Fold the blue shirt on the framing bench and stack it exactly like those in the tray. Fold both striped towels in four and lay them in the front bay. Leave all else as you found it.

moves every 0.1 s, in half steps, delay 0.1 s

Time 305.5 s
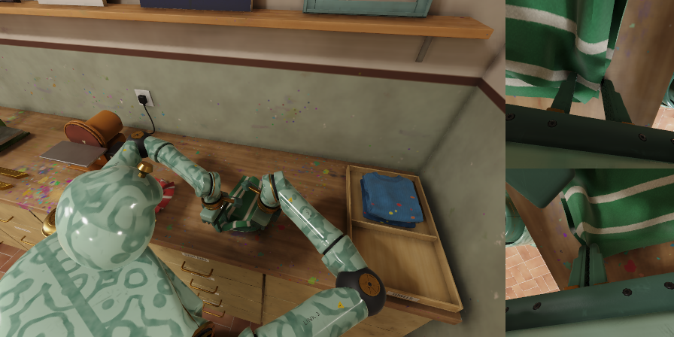C544 R499668356478597510541500591003e550626290 L467685367511599500460505409033e400621404

L502506506498500501494
L501506508
L500506506498500501494
L502506506
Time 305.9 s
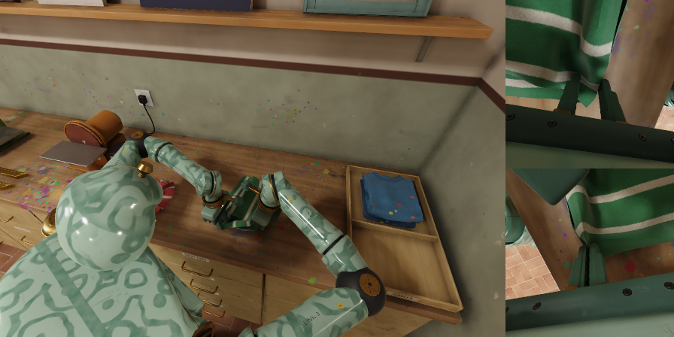C544 R499668356478597510541500591003e550626290 L468684368511599500460505409022e400621404

L502508506
hold
hold
hold
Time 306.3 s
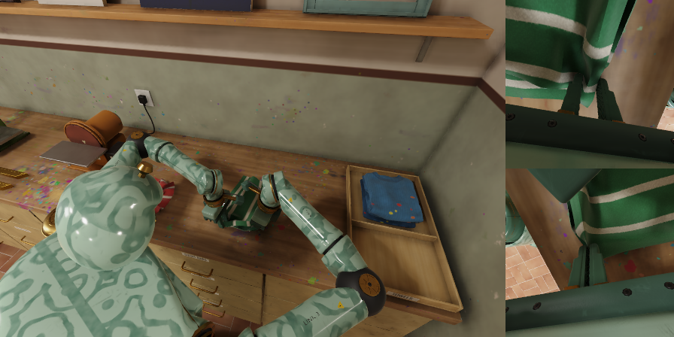C544 R499668356478597510541500591003e550627290 L468685369511599499460504409021e400621404

L499508503498500501494
L500508504498500501490
L500508504
L500508504500500500494
L502508504500500500494
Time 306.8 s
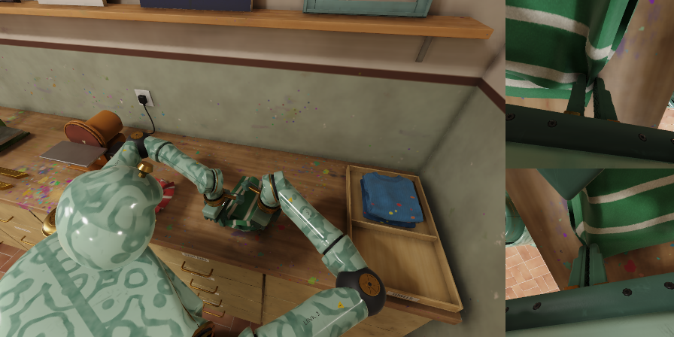C544 R499668356478597510541500591003e550626290 L468684369511599499460504409012e399621404

L500508504
L500508506
L500508506
L500508504501500502490
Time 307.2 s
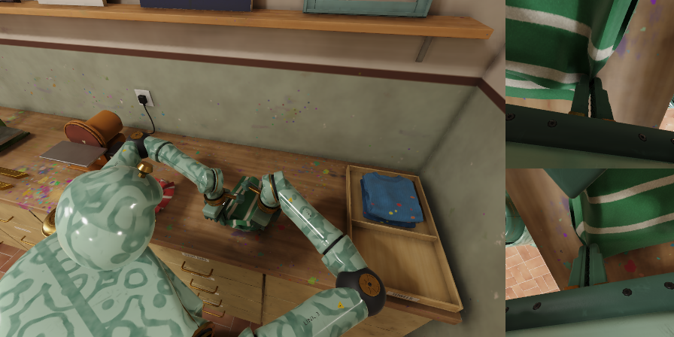C544 R499668356478597510541500591003e550626290 L468684370511599499460504409005e399621404

hold
hold
hold
R503498503502500499500 L500486504
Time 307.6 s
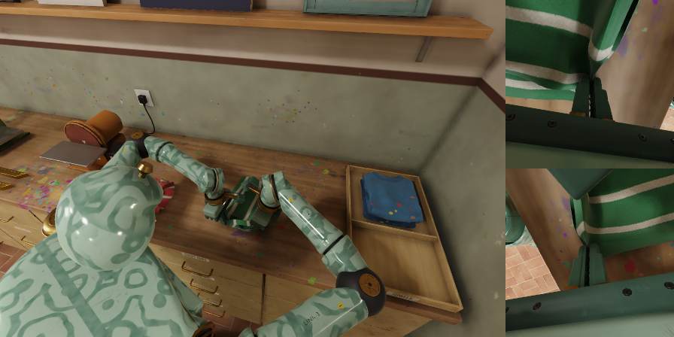C544 R499668355478597510541500591003e550626290 L469684370511599499460504409004e400621404

R508496503501500497500 L501466508
R510494504502500495500 L503450507
R508494503 L502446506
R508496503502502495500 L502446506
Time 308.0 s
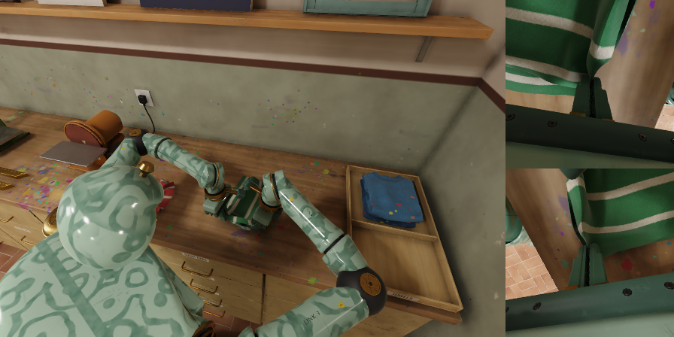C544 R501668356480597511541499591003e550626290 L469679371511599499460504409004e399617404

R509496505 L502450506
R506496504501500497500 L499468503
hold
R499500498 L499498498
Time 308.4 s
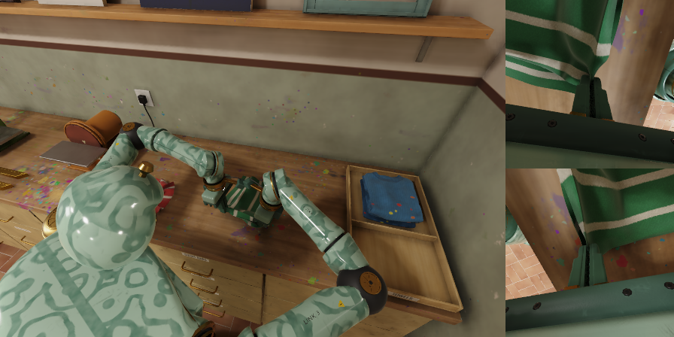C544 R502667357482598512542497591003e550624290 L469669373511599499460504409004e398611403

hold
hold
hold
hold
R504476509501500497500 L504476509501500497500
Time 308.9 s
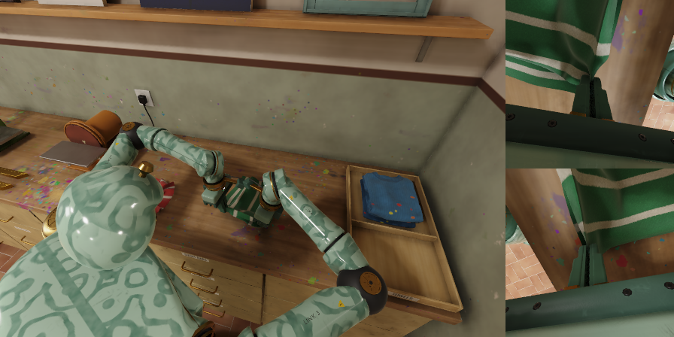C544 R502667357482598512542496591003e550624290 L469669372511599499460504409004e398611403

R508454518505502496500 L506452519505500496500
R510440524507502497500 L507438523505500496500
R509442522507502497500 L507440523507500495500
R510442524507502497500 L509442522507500495500
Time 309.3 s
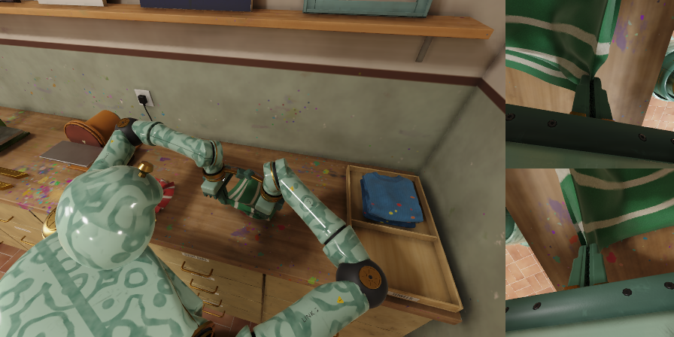C544 R504658361484598515542493590003e549620292 L471660376513599502460507409004e397607403

R510442524507502497500 L509442522507500495500
R510442524507502497500 L508440520507500497500
R509442522507500495500 L509440522507498497500
R511444528507500495500 L510442530507498497500
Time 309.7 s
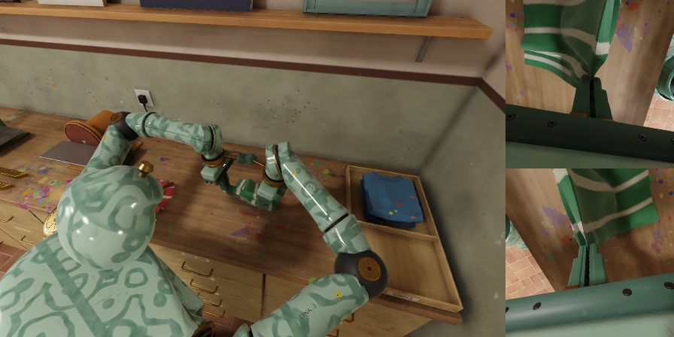C544 R506646366486597520543487589003e547613293 L473648381516598507460513409004e396600401

R514444535507502495500 L513444536508498494500
R516446539509504496500 L513446538508500494500
R514446540511502495500 L515446537509500496500
R514446540511502495500 L515444537509498496500
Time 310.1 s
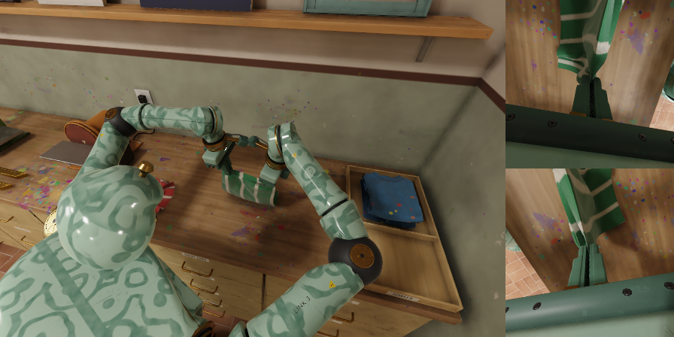C544 R509636372489596524544483588003e543605296 L475638388518598511462518409004e396595399

R516446539508502494500 L515444537511498495500
R515446537508502494500 L514444540510500494500
R514444540511502495500 L514446540510500494500
R517448541511502495500 L515448541509498496500
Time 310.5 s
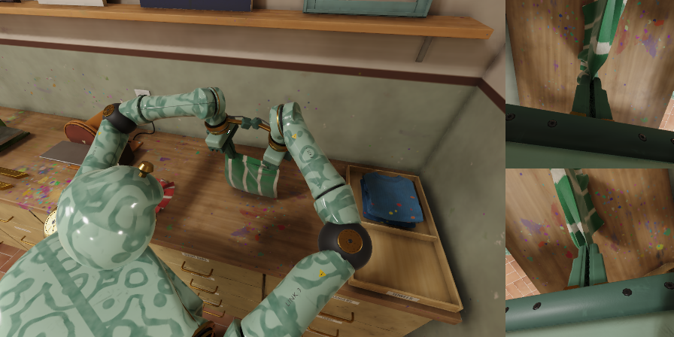C544 R512624382492595531544475586003e537599300 L479625397521596518463525411004e398591396

R518454543509502496500 L517452541509498496500
R518456544508504494500 L518454543511498495500
R518456544510504494500 L518456544511498495500
R516454543510502494500 L518454543510500494500
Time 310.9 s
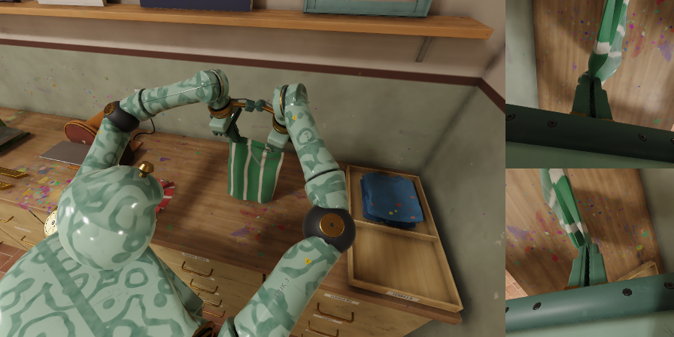C544 R516614391495593537545469584003e530594305 L482615406523594525465532412004e401588394

R517456541509502496500 L516458539508500494500
R511472526507502497500 L509472527
L502490510504500498500
hold
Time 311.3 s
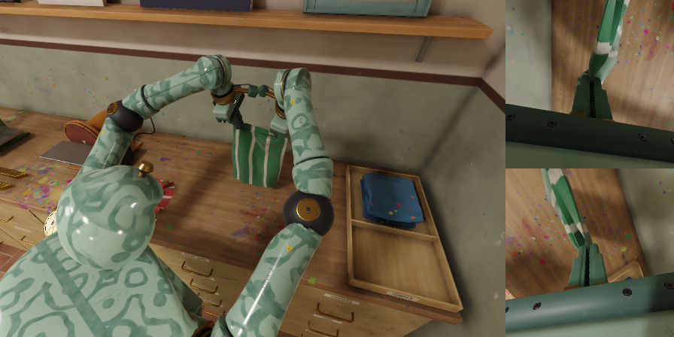C544 R518607398498591542545463581003e521590310 L485609413525592529466536413004e405587392

hold
L499498498
hold
R499498498
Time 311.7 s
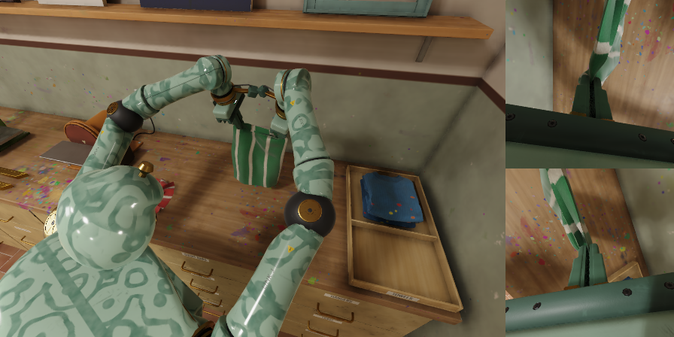C544 R518607398498591542545463581003e522590310 L485609413526592529466537414004e405587392

hold
hold
hold
hold
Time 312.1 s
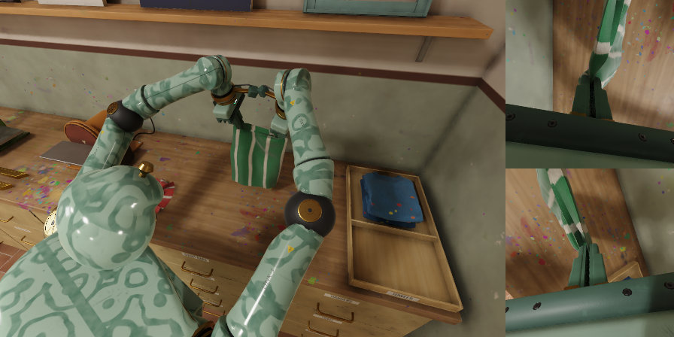C544 R518607397498591542545463581003e522590310 L485609413526592529466537414004e405587392

hold
hold
hold
hold
